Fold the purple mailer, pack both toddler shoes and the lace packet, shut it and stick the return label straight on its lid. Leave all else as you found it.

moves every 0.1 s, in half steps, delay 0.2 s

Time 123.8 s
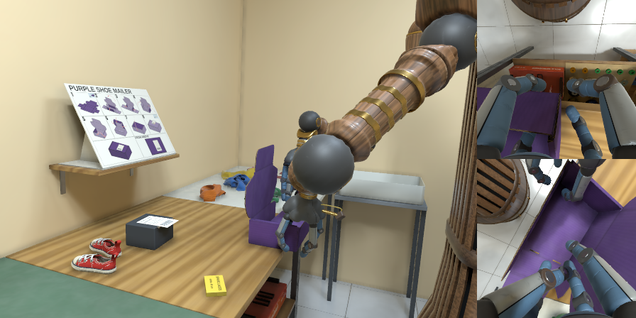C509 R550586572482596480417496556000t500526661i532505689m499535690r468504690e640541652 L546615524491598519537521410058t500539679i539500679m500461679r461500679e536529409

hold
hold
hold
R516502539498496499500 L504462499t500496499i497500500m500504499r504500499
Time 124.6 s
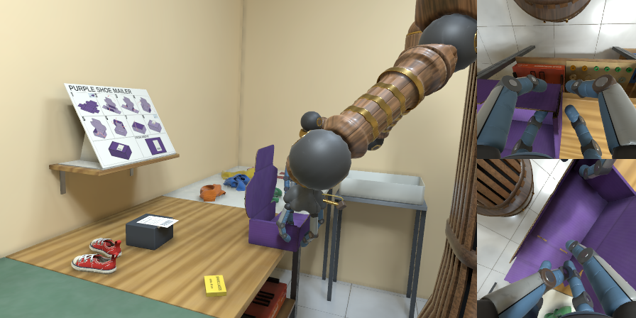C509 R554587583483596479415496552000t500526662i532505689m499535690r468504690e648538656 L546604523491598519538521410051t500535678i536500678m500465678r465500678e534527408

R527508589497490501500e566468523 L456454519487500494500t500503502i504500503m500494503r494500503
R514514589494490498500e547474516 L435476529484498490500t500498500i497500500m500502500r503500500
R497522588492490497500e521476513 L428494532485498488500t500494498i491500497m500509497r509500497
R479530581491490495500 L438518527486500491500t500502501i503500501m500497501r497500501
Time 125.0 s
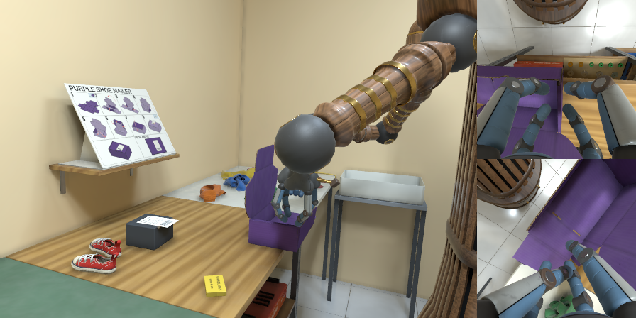C509 R560589606484595473410498544000t500526662i532505689m499535690r468504690e668530662 L538591527496599511539512409045t500533678i532500678m500469677r468500677e525519416

R463534572490490492500 L454536518489500494500r494500502
R445536557490490492500 L477552507e498510525
R431536542491492490500 L494562500e508520509
R421532520495496490500 L503562497e513526505
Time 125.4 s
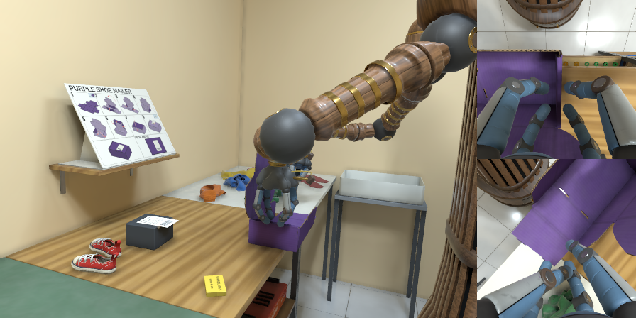C509 R552597622492593464407506537000t500526662i532505689m499535690r468504690e661527664 L527599532502600503540502408048t500534679i533500678m500467678r467500678e521519426

R421526503497498490500 L503556497e513524505
R453514496 L501546496
R486504497 L503534499
L503516499
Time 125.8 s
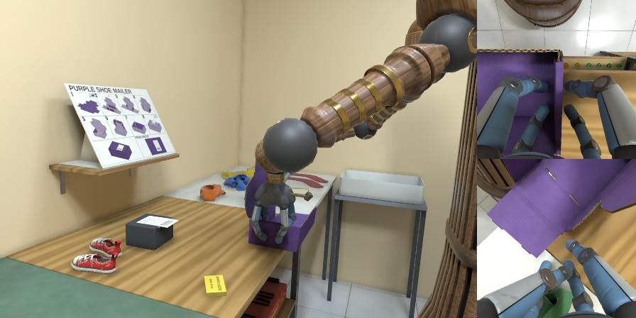C509 R537603625500592460407515533000t500526662i532505689m499535690r468504690e641526663 L527612532501600503539502408049t500535679i534500679m500466678r466500678e524524427

hold
hold
L501500498t500497500i498500500m500501500r502500500
Lt500495500i496500500m500504500r504500500
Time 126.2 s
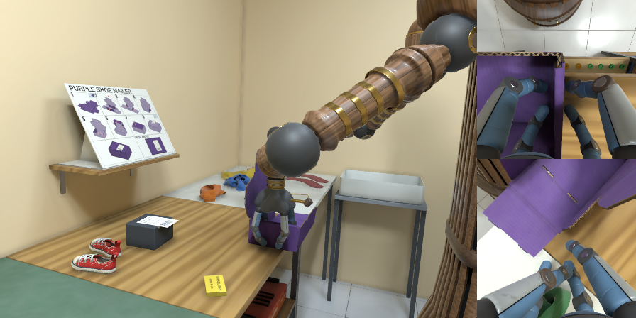C509 R537603625499592460407513534000t500526662i532505689m499535690r468504690e641526663 L527614532501600503539503408049t500535679i534500679m500466678r466500678e524525427

hold
Lt500495500i496500500r504500500
Lt500499500i499500500m500501500r501500500
Lt500495498i492500497m500507497r508500497
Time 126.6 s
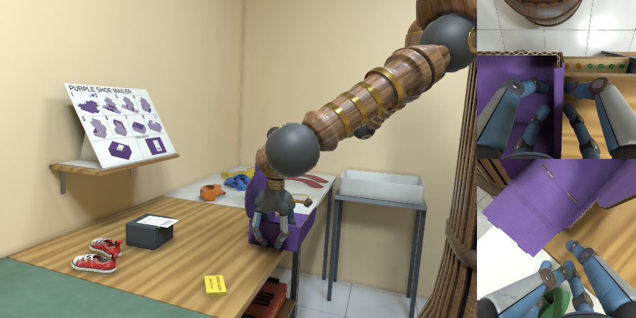C509 R537603625499592461407513534000t500526662i532505689m499535690r468504690e641526663 L527614531501600503540503408042t500530679i531500679m500469678r469500679e524525426

Lt500499500i498500500m500501500r501500500
Lt500497499i496500499m500503499r504500499
Lt500492497i490500496m500510496r510500496
Lt500501501i501500501m500499502r499500501
Lt500500501i499500500m500499500r500500501
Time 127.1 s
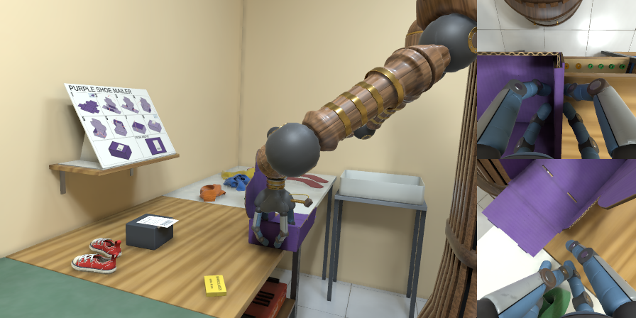C509 R537603625499592461407513534000t500526662i532505689m499535690r468504690e641526663 L527614532501600503539503408034t500526678i526500678m500473677r473500678e524525426

Lt500501500i500501500m500499500r500499500
Lt500503501i503500502m500498502r497500502
Lm500498502r497500501
Lt500499501i501500502r499500502
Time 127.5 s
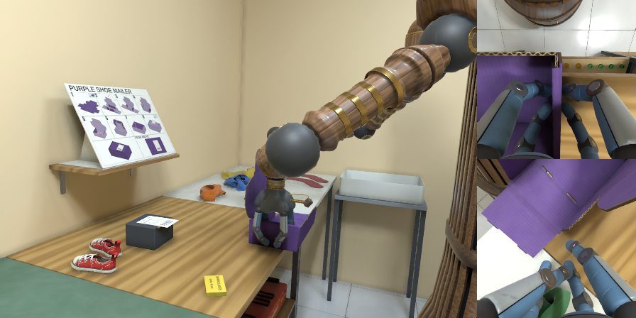C509 R537603625499592461407513534000t500526662i532505689m499535690r468504690e641526663 L527614532501600503539503408031t500525678i524500677m500475677r476500677e524525427

Lt500496500i496500500m500504500r504500500
Lt500495500i495500500
Lt500497500m500505500r504500500
Lt500498499i496500498m500503498r504500498
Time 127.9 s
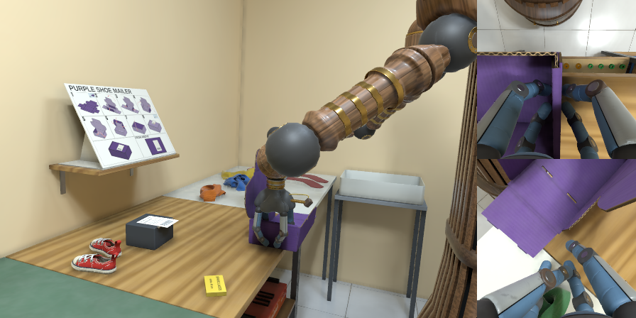C509 R537603625499592461407513534000t500526662i532505689m499535690r468504690e641526663 L527614532501600503539503408030t500524679i524500679m500474679r475500679e524525427

Lt500494497i491500495m500507496r509500496
Lt500493496i490500494m500509495r510500494
Lt500494497r509500496
Lt500493496i488501494m500511495r511499494
Lt500486492i479502488m499519489r519499489
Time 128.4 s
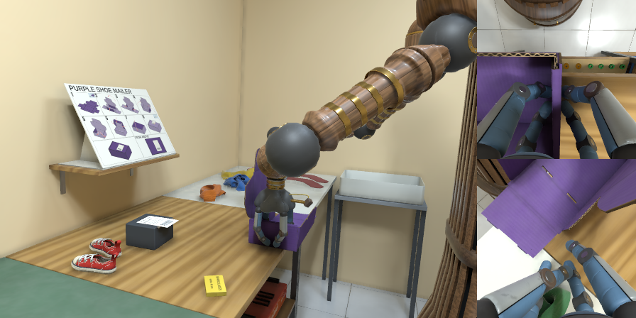C509 R537603625499592461407513534000t500526662i532505689m499535690r468504690e641526663 L527614531501600503539503408022t500521678i520499677m500479677r480501677e524525426

Lt500482489i474502483m499525484r525498484
Li477502485m498521487
Lt500486492
Li479504486r520497487
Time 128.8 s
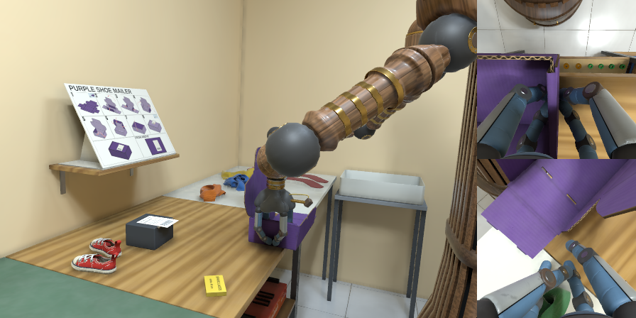C509 R537603625499592461407513534000t500526662i532505689m499535690r468504690e641526663 L527614531501600503539503408012t500516675i515498675m502485674r486501674e524525427

Li479504487m496519488
Li479505487r519496488
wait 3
Li479506486
R501498496 L501498496
hold
Li479507486m495519488r519495487
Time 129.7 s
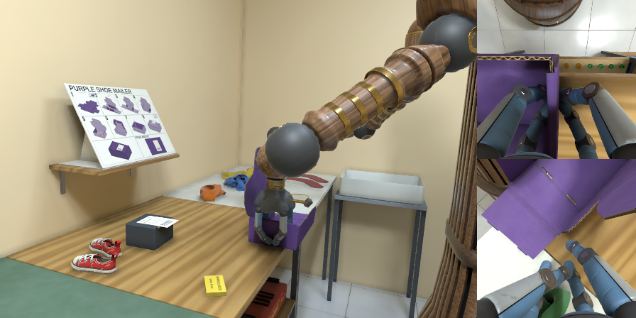C509 R537603625499592461407513534000t500526662i532505689m499535690r468504690e641526663 L527614531501600503539503408011t500515675i515498675m502485674r486502674e524525426

L501498498
hold
L501500498498500499500t501486491i479508486r519494487
L502500501490500503500
L501502503483500507500
L501502503480498510500t501485490i477509484m494520487r521493486
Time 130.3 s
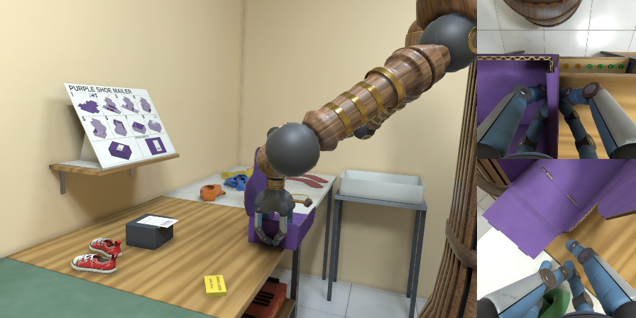C509 R537603625499592461407513534000t500526662i532505689m499535690r468504690e641526663 L527614531501600501539501408011t500516675i515498675m502485674r486501674e523525429

L503504503478498509500t501485490i477509485
L503508503473500510500t501483489i476509483m494522486r523493484
L503512503470500513500t501480486i472509480m493525483r527492480
L505514504470500515500t501478485i471510479m493526482r529491479
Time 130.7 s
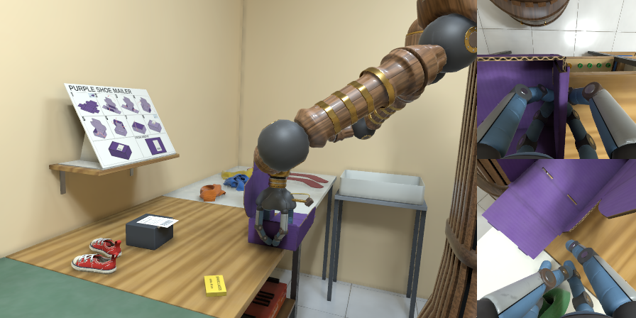C509 R537603625499592461407513534000t500526662i532505689m499535690r468504690e641526663 L527615532496599488540491409012t500516676i515498675m502485674r485502675e520524438

L506520502471500511500t501478485m491525483
L504524499476500509500i470503478m497527480r530496477e501504572
L505528498483500507500e502504556
L504526495490498505500
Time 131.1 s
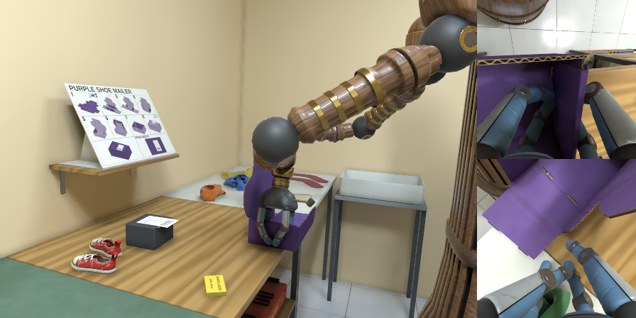C509 R537603625499592461407513534000t500526662i532505689m499535690r468504690e641526663 L527616532487593466541474413013t500519677i515497674m503486673r485505675e518523458

hold
L503518492507496498500
L501510490522496493500
L502502488529498491500
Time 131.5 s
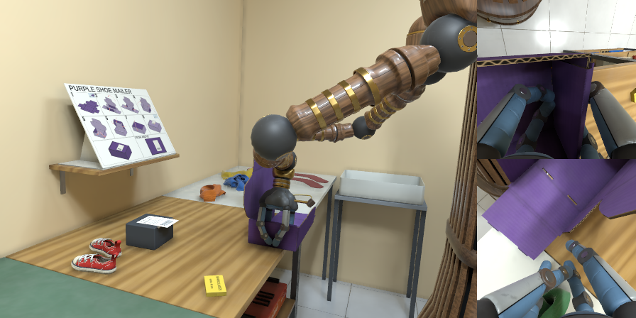C509 R537603625499592461407513534000t500526662i532505689m499535690r468504690e641526663 L527616532486592464541472413013t500519677i515497674m504487672r485506675e517523460

L502498488529498489500
L501494492529498489500t500479486r528496479
L501492492529498491500t500481487i470504477m496528480r527497480
L502494494519498494500i471504478m496528479r526497481
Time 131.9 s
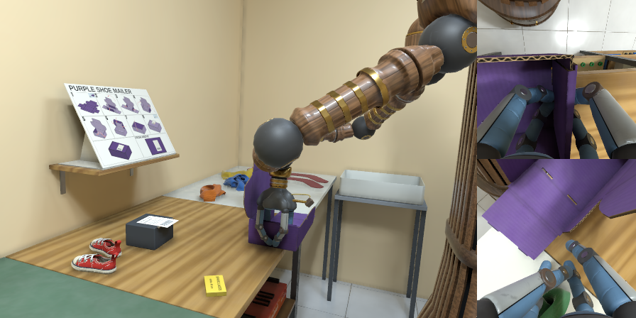C509 R537603625499592461407513534000t500526662i532505689m499535690r468504690e641527663 L527616532494599484540488409010t500516675i514496674m504486673r487504673e520524442

Lt500482488i470504478m496526481
hold
hold
Lt500491495i484502490m498514491r514499492
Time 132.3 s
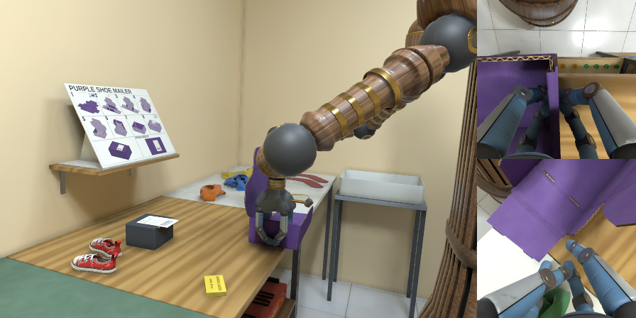C509 R537603625499592461407513534000t500526662i532505689m499535690r468504690e641526663 L527615531500600498540499408008t500514674i514496674m504487673r489504673e523525430

L501498498t500500499i500500499m500501500r501500500
Lt500501500i501500500m500499500r499500500
Lt500501500i501500500m500499500r499500500
Lt500501499i501500499m499499499r498499499
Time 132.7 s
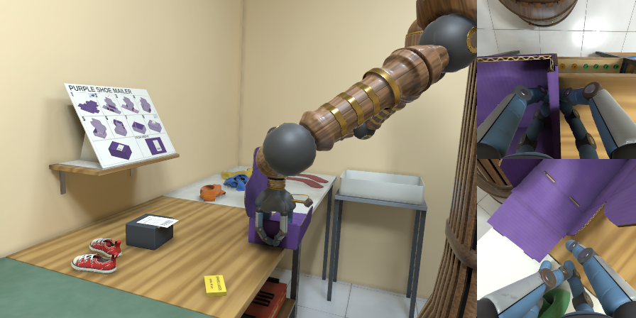C509 R537603625499592461407513534000t500526662i532505689m499535690r468504690e641526663 L527615531499600498540498408011t500516675i515496675m504486674r488504674e523525430

Lt500502499i502500499m500498499r498499499
Lt500511501i510502501m498491502r487497502
Lt500515504i512503503m497487504r482496505
Lt500511504i512503504m497487505r483496506
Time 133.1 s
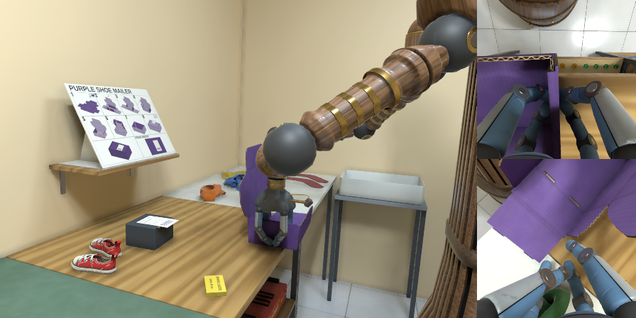C509 R537603625499592461407513534000t500526662i532505689m499535690r468504690e641526663 L527615531499600498540499409016t500518674i518496675m504483674r485504673e523525430

Lm498492503r492498503
Li504501501
Lm499498501r500500501
Li501501500
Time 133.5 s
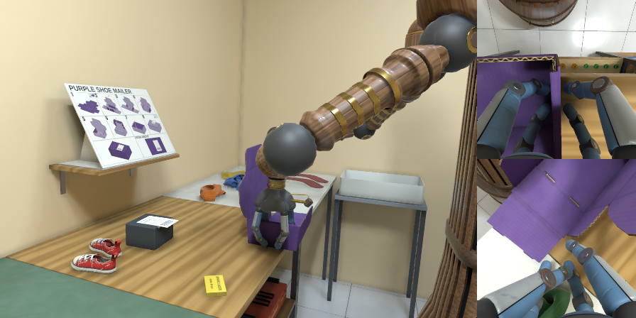C509 R537603625499592461407513534000t500526662i532505689m499535690r468504690e641526663 L527615531499600498540499409042t500531678i531499679m501470678r468500678e523525430

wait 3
L501482498e491486501
L501450498
L501428498
L503422499
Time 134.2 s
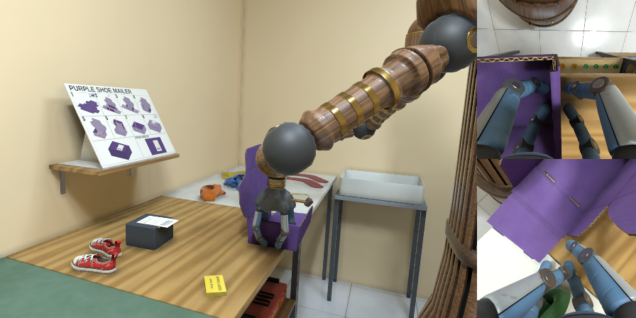C509 R537603625499592461407513534000t500526662i532505689m499535690r468504690e641526663 L527613531499600498540499408043t500531679i531500678m500469679r468500679e523524430

L503428503503502499500
L508438513508502496500
L514458526515500493500e501498492
L521484539525500489500e517520482
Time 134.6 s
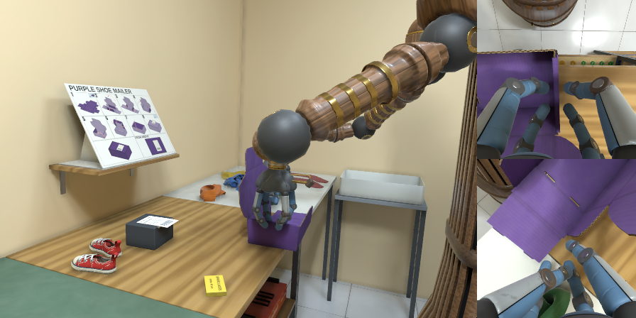C509 R537603625499592461407513534000t500526662i532505689m499535690r468504690e641526663 L527597532499600499540500408043t500531679i531500678m500469679r468500679e520518429

L524502548532500488500e531540477
L526506553534500486500e539550478
L520506541527500488500e534540482
L509502518515500494500e517520489
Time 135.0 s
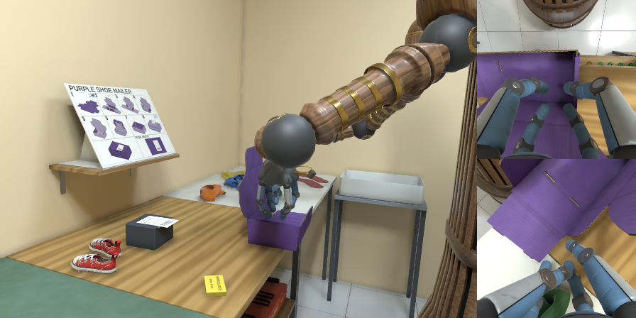C509 R537603625499592461407513534000t500526662i532505689m499535690r468504690e641526663 L532592541506598516540512409043t500531679i531500678m500469679r468500679e523522425

hold
hold
hold
L501530504500498500500t500496501i496500501m500505500r506500500
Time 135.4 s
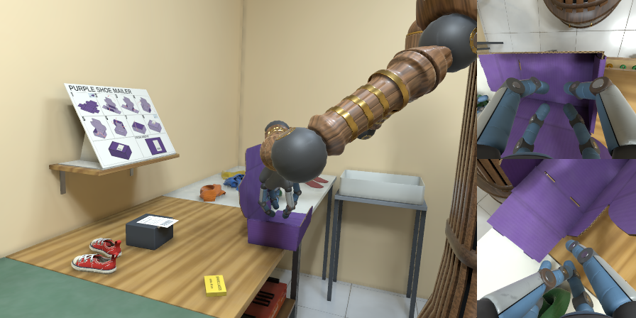C509 R537603625499592461407513534000t500526662i532505689m499535690r468504690e641527663 L534593547511595528541521411043t500531679i531500678m500469679r468500679e527527423

L498558512500496500500
L497566516500496500500t500495500i495500500m500506500r506500500
L495562515502496501500t500497498i495500498m500504498r505500498
L498556512501496503500t500492496i488500495m500512495r512500495e512522515
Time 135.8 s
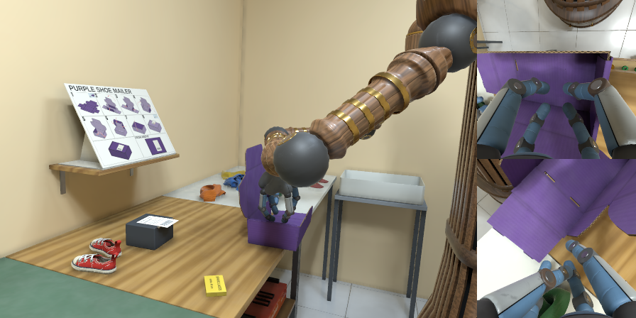C509 R537603625499592461407513534000t500526662i532505689m499535690r468504690e641527663 L534599549511595528542521412037t500529679i529500679m500471679r472500679e529530424

R499500497 L497548508499496502500t500498499i496500498m500503498r504500498e508516513
R477514492500494500500 L501540503500498500500t500495499i492500497m500508497r508500497e509514510
R455524484500490500500 L501530498t500493497i490500495m500510495r510500495e507510504
R459518471 L499516497
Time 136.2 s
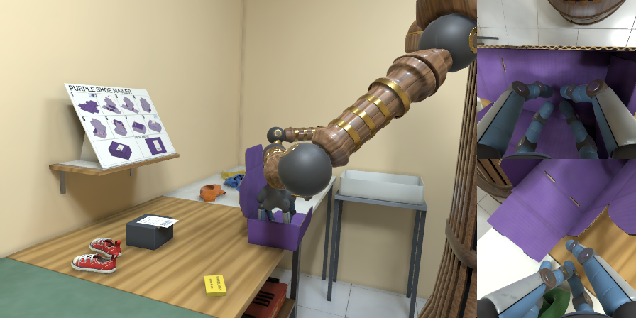C509 R537603625499592461407513534000t500526662i532505689m499535690r468504690e641526663 L532612552510595528545521413022t500522676i520500676m500480676r481500676e531535428

R481504464 Lt500508505i508500504m500492504r491500504
R505496474 Lt500513507
R525496489501500503500 Lt500516509
R544498488502502511500e563514507 Lt500517508r489500505
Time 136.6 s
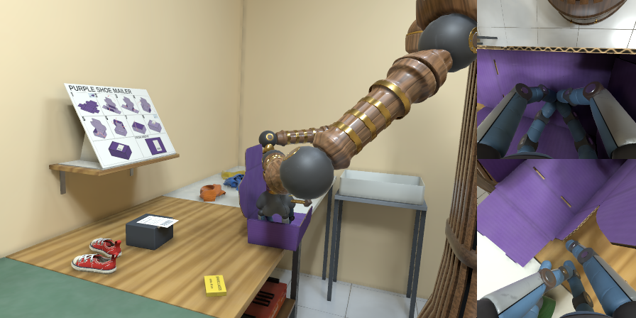C509 R529607620501592460406514530000t500526662i532505689m499535690r468504690e631527660 L532616552511595529545521413008t500514673i514500673m500486673r487500673e532537428

R557498475504506520500e596526503 Lt500518509r489500505
R555498462506508519500e593530494 Lt500519508r488499505
R545498448507510515500e568528487 Lt500520508r488499505
R531498439509514510500i500498500 Lt500521508r488499505
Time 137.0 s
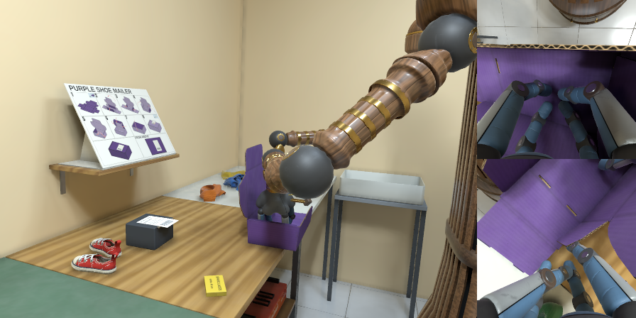C509 R539607615490592463406503533000t500526662i532507689m499535690r468504690e650533660 L532615552510595529545522413022t500518676i525500679m500476679r481500676e532536428

R520498435514518507500 Lt500521508r488500505
R509498436518520508500 Lt500521509r488500506
R500498437520522511500 Lt500522509r487500506
R492498436523526512500 Lt500523509
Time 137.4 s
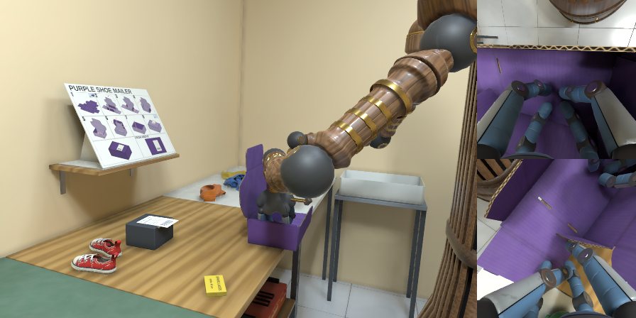C509 R545607604480594472410493542000t500526662i531506689m499535690r468504690e657537657 L532615552510595529545522413025t500520676i525500679m500476679r478500677e532536429

R485498438527530513500i501499501 Lr487500506
R476502441526534511500 Lt500523508r487500506
R471504448522536510500 Lr486500506
R481502468513524505500i503500501 Lt500523508
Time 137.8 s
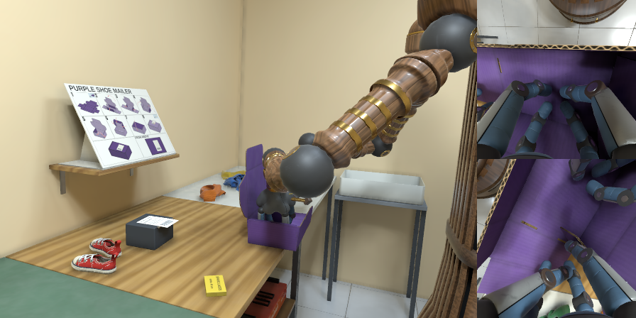C509 R543607592467594493421477557000t500526662i531505689m499535690r468504690e655546649 L532615553510595529545522413027t500522677i525500679m500476679r477500678e532536429

R493500489
Lr485500506
R502500505500496500500i503501500
R516498522492482497500i502502500
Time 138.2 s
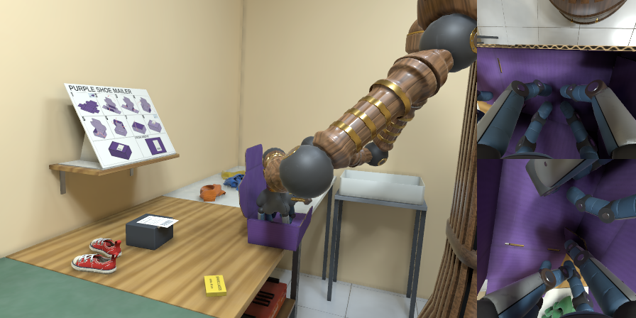C509 R539607585464593509433468567000t500526662i532504690m499535690r468504690e648554640 L532615553510595529545522413028t500523678i525500679m500476679r477500678e532536429

R528496541483468494500i502502500 Lr484499506
R528496554476464490500
R522498560473466487500i507501501
R527496562479472488500i507500501e531442553 Lr484500506
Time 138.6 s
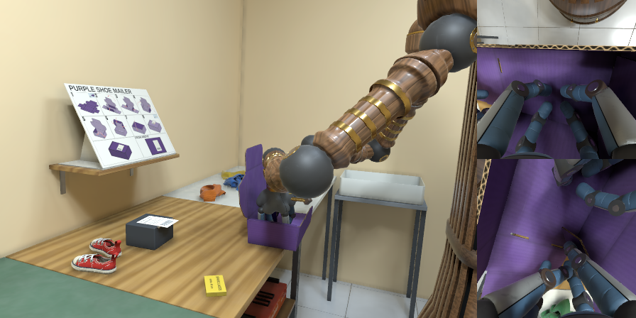C509 R543607591466594495422475557000t500526662i528505689m499535690r468504690e656545650 L532614553510595529545522413028t500523678i525500679m500476679r477500678e532536429

R537498564486474493500 Lr483500506
R544498564489474494500i506499501
R543498561491476495500
R537494553498474499500i506500501
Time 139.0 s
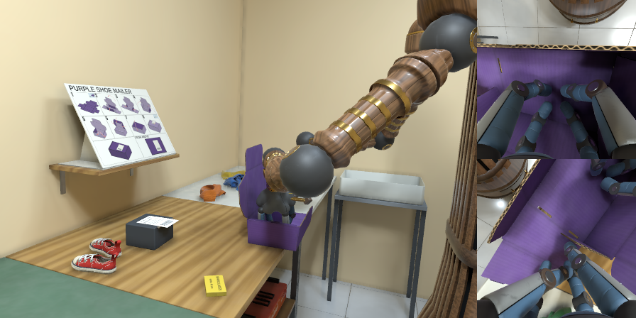C509 R548607602475594478411487543000t500526662i528506689m499535690r468504690e662536658 L532614553510595529545522413028t500524678i525500679m500476679r476500679e532536429

R533488541504470506500 Lt500521507
R532486536508468509500
R532486536509468510500 Lt500520507r483500505
R532486536509470510500e529458520
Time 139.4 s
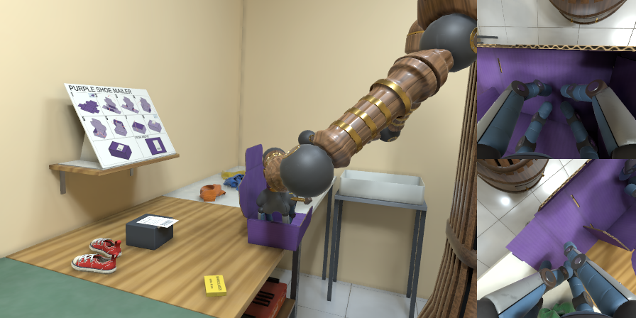C509 R558605615480594472403486521000t500526662i528505689m499535690r468504690e672525665 L532614553510595529545522413029t500524678i525500679m500476679r476500679e532536429

R529486538507470511500 Lr483500506
R529486538507468511500 Lt500519507
R529486533508470509500
R517490518505482504500 Lr484501506
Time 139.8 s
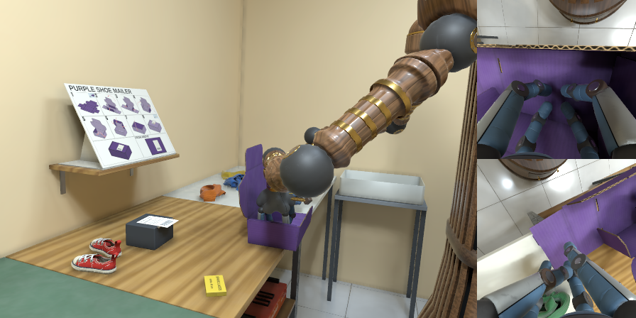C509 R564603623479594473403478499000t500526662i528505689m499535690r468504690e678519668 L532614553510595529545522413029t500524678i525500679m500476679r475499678e532536429

R505496504 Lt500518507
hold
hold
Lt500517507
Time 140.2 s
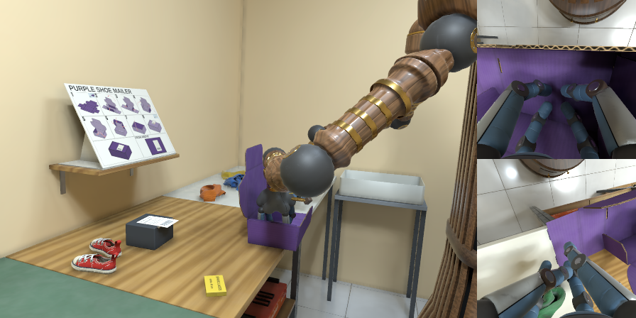C509 R568601628479594473405474484000t500526662i528505689m499535690r468504690e682514669 L532614553510595529545522413029t500524678i525500679m500476679r474499678e532536429

Lr485502506
Rt500500501i497500499r501500499
Rt500496504i495498493m500487490r505499491 Lt500517507
Rt500486510i500496475m501492471r505497472
Rt500480514i510495451m501500450r499497452 Lt500516507r485502507
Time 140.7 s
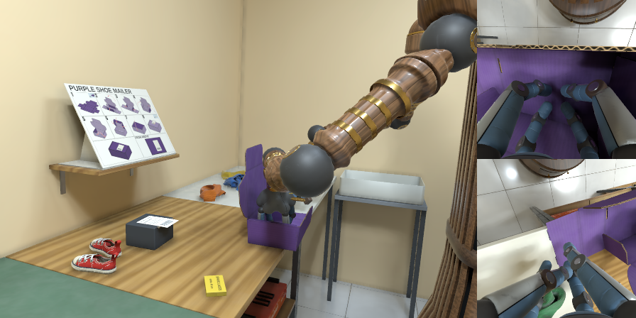C509 R568601628479594473405474484000t500526662i524505688m499534690r469504689e682514669 L532614553510595529545522413029t500524678i525500679m500476679r475499679e532536429

Rt500478514i515497455m501505454r489497453
Rt500476515m501497464r489499474
Rt500488506i508499491m500501483
Ri505500496m500504496r496500496 Lt500515506r485503506
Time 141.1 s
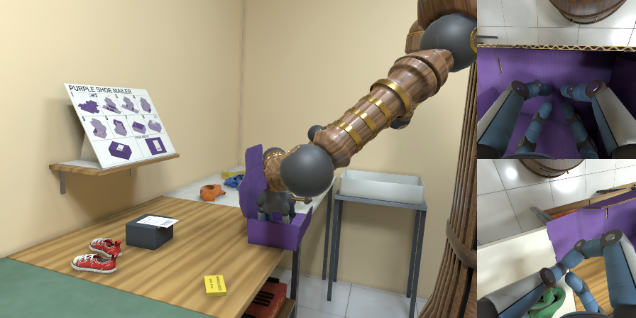C509 R568601628479594473405474484003t500510674i528500640m500532644r472500639e682514669 L532614553510595529545522413029t500524679i525500679m500476679r475499679e532536429

Rt500495502i503500496m500502495
R510502482499502502500t500495503
R527512452497504503500 Lt500515505r485503505
R538518433495504502500i500500499m500500499 Lt500514505
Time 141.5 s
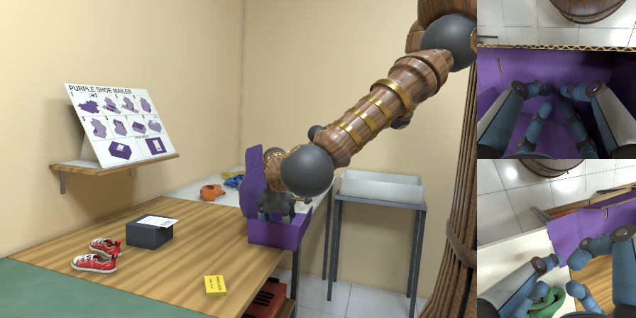C509 R569601627478594473405474485014t500501678i534500633m500534633r466500632e684515669 L532614553510595529545522413029t500524679i525500679m500476679r475500679e532536429

R542518428493506502500
R542518428493506502500
R540518425494506500500
R530514443496504501500 Lr486503505
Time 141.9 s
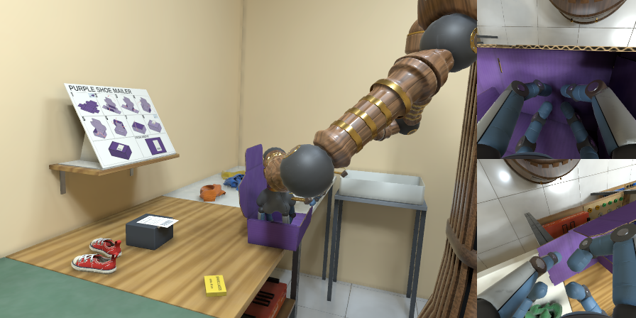C509 R578606611475592470405471491015t500500679i534500632m500534632r466500632e693521662 L532614553510595529545522413029t500524678i525500679m500476679r475499679e532536429

R513506473 Lt500514505r486504505
hold
hold
Lt500513505
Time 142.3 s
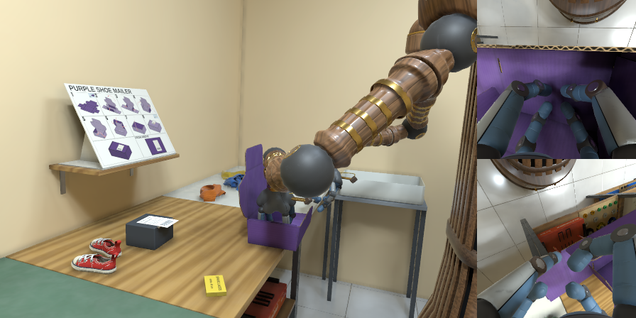C509 R582607604474591468405470493015t500500679i534500632m500534632r466500632e697524659 L532614553510595529545522413029t500524678i525500679m500476679r475499679e532536429

hold
R498500493
R489502471
R477506450
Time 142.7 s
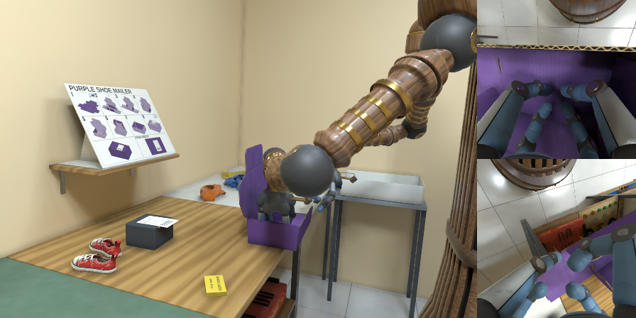C509 R581608603474591468405471493015t500500679i534500632m500534632r466500632e696524659 L532614553510595529545522413029t500524678i525500679m500476679r475499679e532536429

R478504448
R483500458
R483498482500504500500 Lr487505506
R475496504499508497500
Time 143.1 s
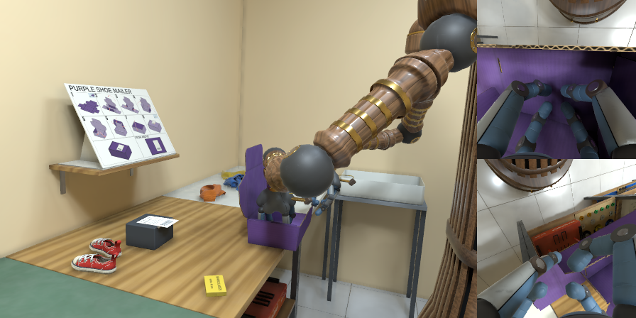C509 R577608595474591468405471493015t500500679i534500632m500534632r466500632e691529658 L532614553510595529545522413029t500524678i525500679m500476679r475499679e532536429

R459496514497508497500 Lt500512505
R445496513499508497500
R441498501
R443500487
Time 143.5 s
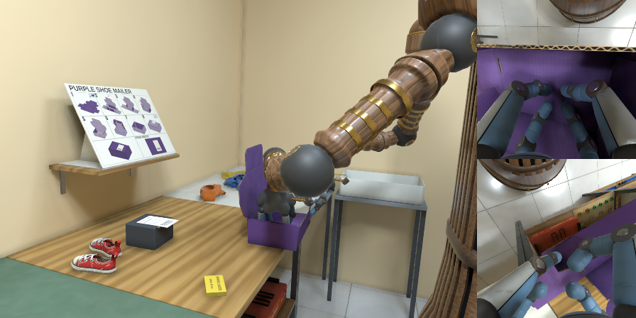C509 R570608595475591468404473498015t500500679i534500632m500534632r466500632e685533657 L532614553510595529545522413029t500524678i525500679m500476679r475500679e532536429

R447502476
R453502465503500499500t500501500
R461502455508500494500 Lt500511505
R468504451510500489500
